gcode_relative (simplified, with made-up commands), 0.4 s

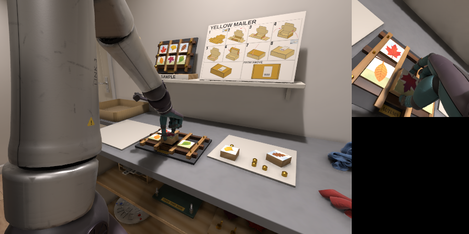R 489 213 884, 0 0 -100, 97 23 0, 34, tips 15 13 124, 15 78 125, 7 45 63, -10 43 56, -22 42 51. Base. Camera 46 -220 1153, 71 64 -30, 67 -75 -1

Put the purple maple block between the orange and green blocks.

G91 G1 X0.5 Y-1.6 Z0.0 A0.0 B0.0 C0.0 S18.2
